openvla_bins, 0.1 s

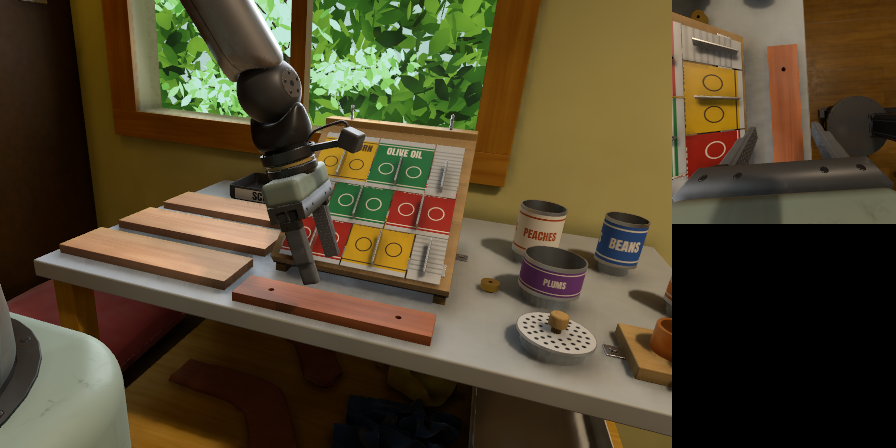R -20 48 604, 27 93 25, -28 33 -90, 78. Base. Camera 326, 6 -94 -34

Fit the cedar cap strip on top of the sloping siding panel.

128 130 129 127 129 128 180 128 128 128
